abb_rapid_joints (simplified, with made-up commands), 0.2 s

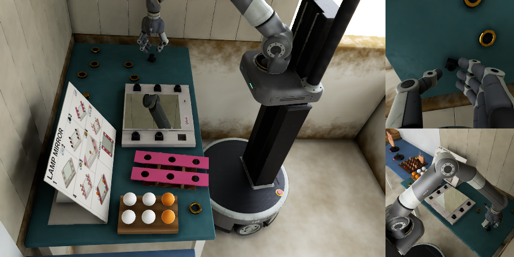R joints 26 45 -21 93 7 54 -47, 502 -394 920, 0 1 -100, 92 -40 -1, 34, tips 0 -29 176, 30 28 178, 0 27 178, -30 27 178. Torso joints 812. Base. Camera 731 1059 1923, -23 -64 -73, -97 22 11
MoveAbsJ [26.4,45.0,-21.2,93.2,6.7,53.7,-47.4], v10, fine, tool0;
g_MoveTo 33.6;
Set_thumb [0.0,-29.4,175.6];
Set_index [30.3,27.7,178.2];
Set_middle [0.0,27.5,178.4];
Set_ring [-30.3,27.4,178.0];
Set_torso [812.2];
Set_base [0.0,0.0,0.0];

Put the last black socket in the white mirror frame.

MoveAbsJ [26.8,45.8,-20.7,93.4,7.6,52.0,-47.2], v50, fine, tool0;
g_MoveTo 33.8;
Set_thumb [0.0,-29.6,175.6];
Set_index [30.3,27.8,178.2];
Set_middle [0.0,27.7,178.4];
Set_ring [-30.3,27.1,178.0];
Set_base [0.1,0.0,0.0];
